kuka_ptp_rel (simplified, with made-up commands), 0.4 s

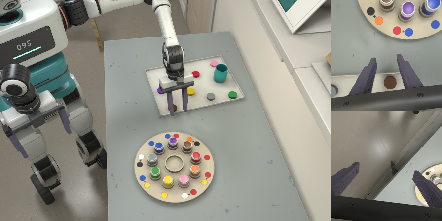R joints 116 25 -95 87 -67 97 -118, 466 -100 313, 0 0 -100, 0 100 0, 128. L joints 107 74 -123 101 -91 58 7, 477 414 79, 23 -7 -97, -31 -95 0, 48. Torso joints 378. Camera 1108 -157 1123, -49 39 -78, 62 79 1

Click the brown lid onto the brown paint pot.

R: PTP_REL {A1 -0.02, A2 -0.03, A3 -0.01, A4 -0.07, A5 -0.01, A6 0.00, A7 -0.04}
L: PTP_REL {A1 -2.11, A2 9.74, A3 -1.04, A4 6.92, A5 -5.98, A6 0.28, A7 -0.94}
